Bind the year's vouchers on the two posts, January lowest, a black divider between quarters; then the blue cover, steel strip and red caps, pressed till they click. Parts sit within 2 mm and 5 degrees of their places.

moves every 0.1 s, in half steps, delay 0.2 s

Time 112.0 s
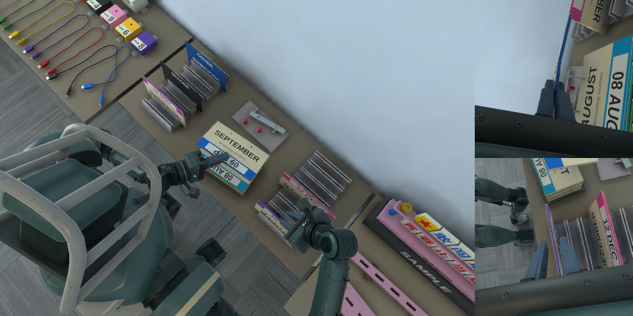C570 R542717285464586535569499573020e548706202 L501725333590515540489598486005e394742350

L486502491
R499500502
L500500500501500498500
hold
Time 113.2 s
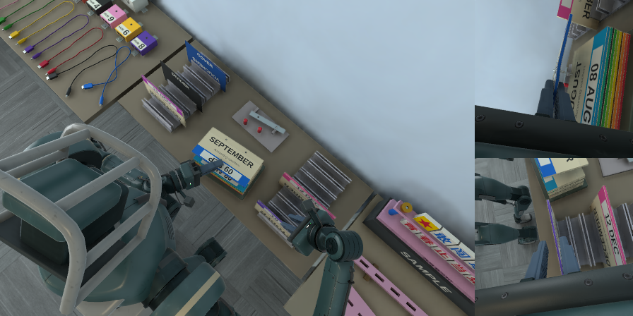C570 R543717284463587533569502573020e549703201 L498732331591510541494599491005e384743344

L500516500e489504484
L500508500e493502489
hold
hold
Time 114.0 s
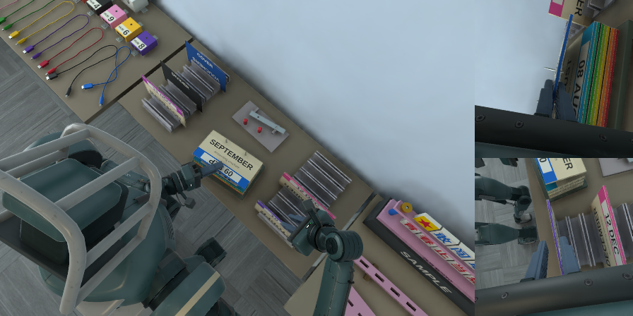C570 R543717284463587533569502573020e549703201 L498738331590510541493599491011e380745338

hold
L500500500
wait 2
L496500494500508500500
L490500486500516500500e473488510
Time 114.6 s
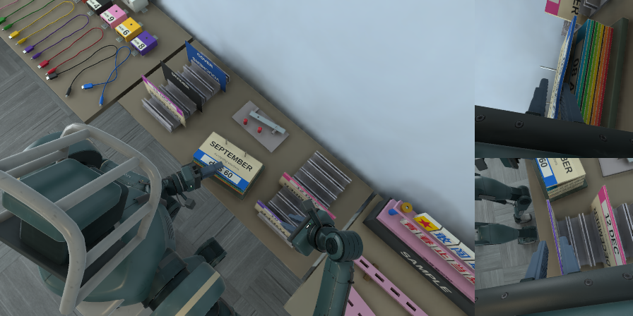C570 R543717284463587533569502573020e549703201 L498739331591510541494599491020e380745339

L484500478500526500500e458482507
L480500470500534500500e453474520
L482498465500536500500e466468537
L489496465500532500500
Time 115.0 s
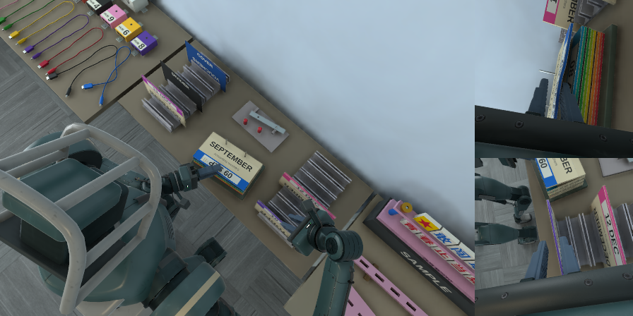C570 R543717284463587533569502573020e549703201 L496739328595510531493599492020e375742340

L501490473497522501500
L511486485494510504500
L521474494490502511500
L525462500483498520500
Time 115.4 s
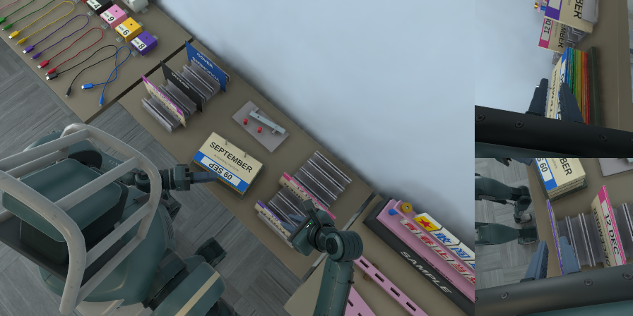C570 R543717284463587533569502573020e549703201 L493738321599510509491599493020e371737347

L528460510479496525500
L532462517478496528500e588486553
L535460529475496530500e592474558
L532456538475496530500
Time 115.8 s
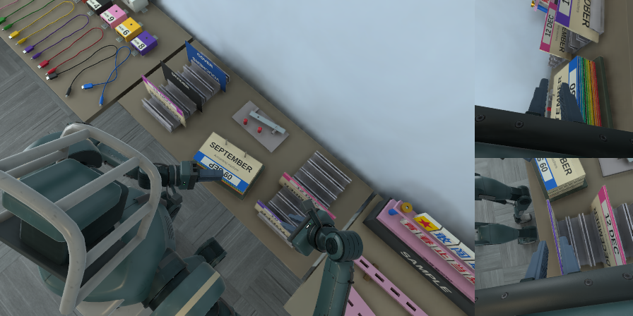C570 R543717284463587533569502573020e549703201 L499731321597523508478596482020e383737355

L523458550475496530500
L513462561475496530500
L495478578475496530500
L477490594473496529500e466432552
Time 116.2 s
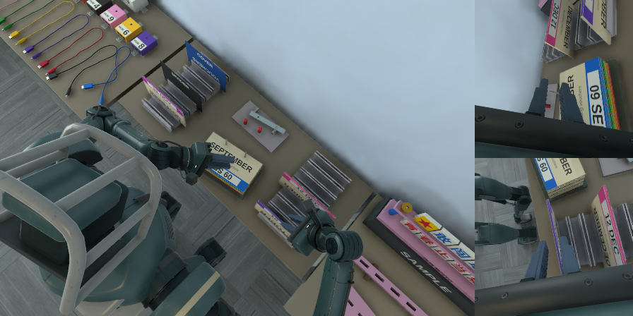C570 R543717284463587533569502573020e549703201 L505722330589545504459584465020e401729367

L461498597473496529500
L450496593476498528500
L441496588476498528500
L437496587475496530500
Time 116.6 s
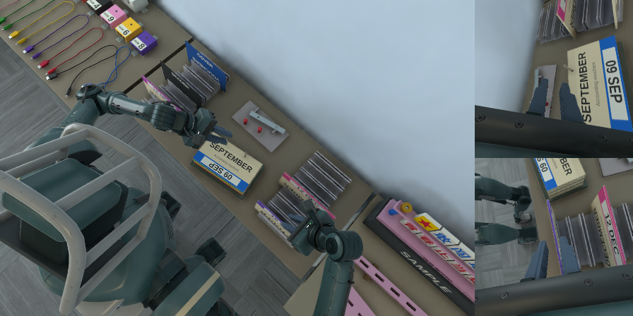C570 R543717284463587533569502573020e548703201 L501719349577563497444565449020e396716378

L436498584475496530500
L436496584475496530500
L436496584475496530500
L437496582475496530500
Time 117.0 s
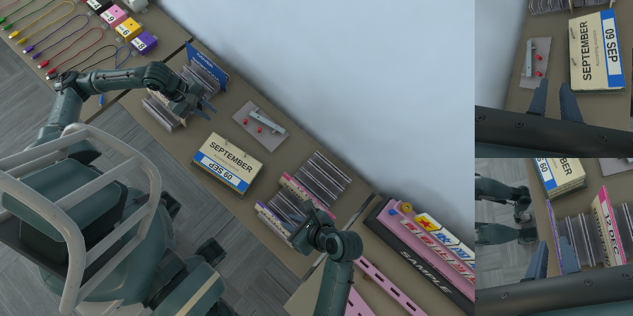C570 R543717284463587533569502573020e548703201 L488718368562577486434542438020e385705381

L437496587476496528500
L440496585478496527500
L440498585482496521500
L444498578489498515500
